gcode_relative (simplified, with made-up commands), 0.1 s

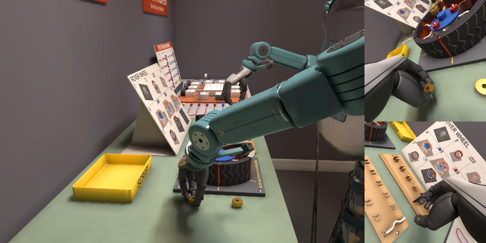R 381 -374 108, 0 0 -100, 94 34 0, 24, tips 15 27 124, 24 66 125, 6 66 125. L 491 216 6, -1 0 -100, -57 82 0, 17, tips 14 -31 124, 24 -62 125, 6 -63 125. Base. Camera 421 888 387, 13 -95 -27, -99 -13 -2

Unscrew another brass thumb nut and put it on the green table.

T2 G91 G1 X0.0 Y0.0 Z0.0 A0.0 B0.0 C0.0 S19.0
T2 M100 (thumb) -1.1 13.9 3.5
T2 M100 (index) 1.3 -8.4 2.2
T2 M100 (middle) -0.3 -7.2 1.8
